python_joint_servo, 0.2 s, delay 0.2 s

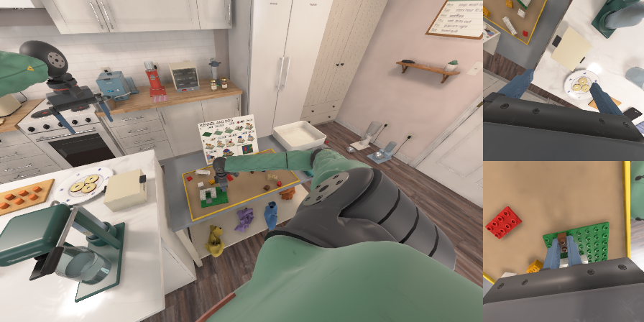R joints 26 58 -52 105 56 -78 -21, 636 -412 37, 1 0 -100, -86 50 -1, 14. L joints 97 18 -89 76 -84 95 -122, 899 -36 533, 0 0 -100, 0 100 0, 110. Torso joints 866. Camera 125 -63 849, 52 -51 -69, -70 -71 0
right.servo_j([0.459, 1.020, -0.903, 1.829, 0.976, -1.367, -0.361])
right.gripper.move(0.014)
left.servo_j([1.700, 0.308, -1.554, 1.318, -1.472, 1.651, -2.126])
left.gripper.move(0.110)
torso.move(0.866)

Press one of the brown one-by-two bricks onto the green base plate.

right.servo_j([0.452, 1.017, -0.905, 1.820, 0.975, -1.355, -0.367])
right.gripper.move(0.000)
left.servo_j([1.700, 0.308, -1.554, 1.319, -1.472, 1.651, -2.125])
